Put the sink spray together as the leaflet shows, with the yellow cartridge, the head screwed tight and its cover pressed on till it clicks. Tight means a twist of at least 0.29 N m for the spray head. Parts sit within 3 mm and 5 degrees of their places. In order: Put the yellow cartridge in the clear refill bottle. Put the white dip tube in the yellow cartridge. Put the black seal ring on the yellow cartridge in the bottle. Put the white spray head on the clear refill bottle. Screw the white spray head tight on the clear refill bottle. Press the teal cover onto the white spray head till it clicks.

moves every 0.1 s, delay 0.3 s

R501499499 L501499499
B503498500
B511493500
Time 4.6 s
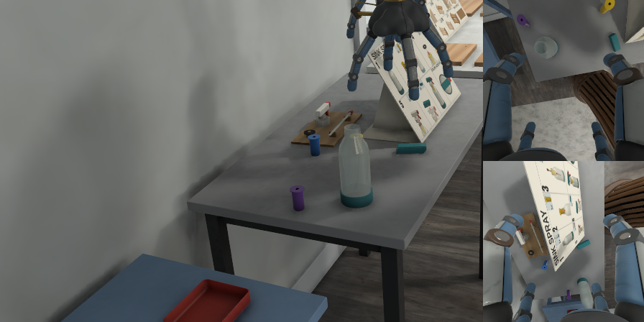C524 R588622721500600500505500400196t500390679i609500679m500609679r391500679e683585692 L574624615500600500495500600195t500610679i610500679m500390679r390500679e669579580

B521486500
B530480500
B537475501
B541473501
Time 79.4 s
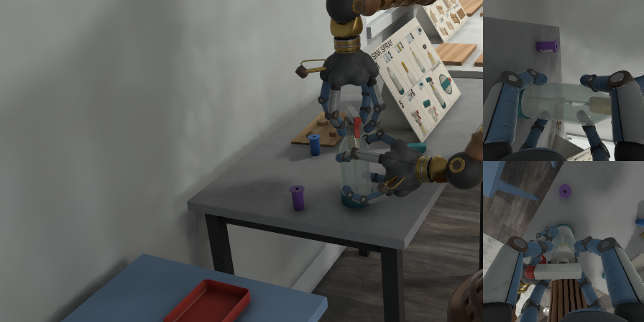C524 R546650619500600500565500576064t500458679i542500679m500542679r458500679e627577685 L545679619426518564444430455096t500557678i558502678m498441678r444499678e662585585

R501480501 Lt499480494
R501487501500494500500 Lt499480495
R501493501500475500500e493498504 Lt499480495
R501498501500458499500 Lt499480495
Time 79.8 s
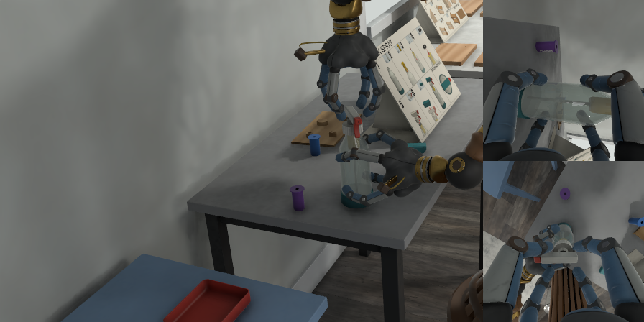C524 R546639619499600500565500576064t500458679i542500679m500542679r458500679e627577685 L546679619426518564445430455096t500557678i558502678m498441678r444499678e662585585

R500500502500452499500 Lt499480494
R501500501500452500500 Lt499480494
R501499501500452500500 Lt499480494
R502499501500452500500 Lt499480495
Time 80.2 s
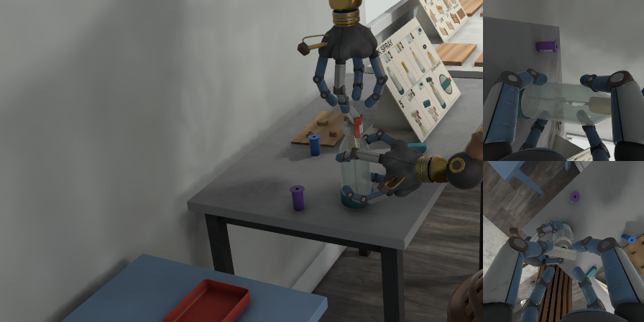C524 R546635619500600500534500594064t500458679i542500679m500542679r458500679e625577686 L546679619426518564444430455096t500557678i558502678m498441678r444499678e662585585

R501499502500452500500 Lt499480495
R501500502500452500500 Lt499480495
R501500501500452500500 Lt499480494
R501499501500452500500 Lt499480494
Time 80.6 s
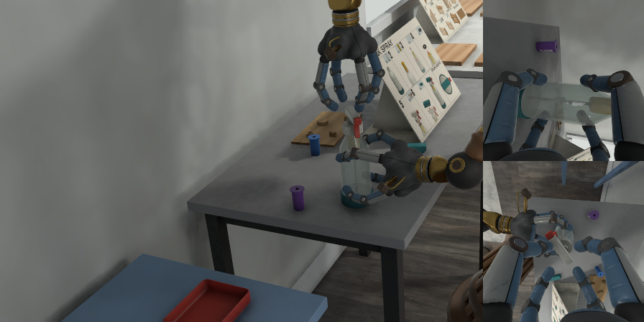C524 R546635619500600500461500592064t500458679i542500679m500542679r458500679e623576688 L546679619426518564444430455096t500557678i558502678m498441678r444499678e662585585

R501499501500452500500 Lt499480494
R501499501500452500500e489497506 Lt499480495
R500499501501452500500 Lt499480495
R500499501500452500500 Lt499480495
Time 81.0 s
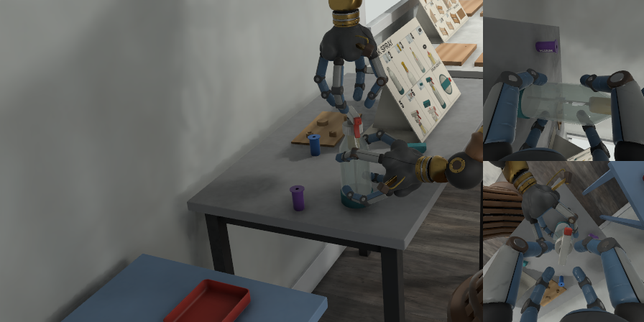C524 R546636619499600500409499541064t500458679i542500679m500542679r458500679e622576690 L546679619426518564444430455096t500557678i558502678m498441678r444499678e662585585

R501500501500452499500 Lt499480494
R501499501500452499500 Lt499480494
R501499501500452500500 Lt499480494
R501499501500451500500 Lt499480495
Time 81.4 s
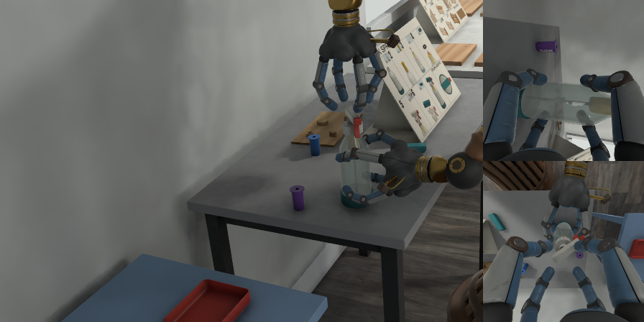C524 R546636619499600500405499467064t500458679i542500679m500542679r458500679e619575693 L545679619426518564444430455096t500557678i558502678m498441678r444499678e662585585

R501499501500451500500 Lt499480495
R501499501500450500500 Lt499480495
R501499501500450500500e486495509 Lt499480494
R501499501500450500500 Lt499480494
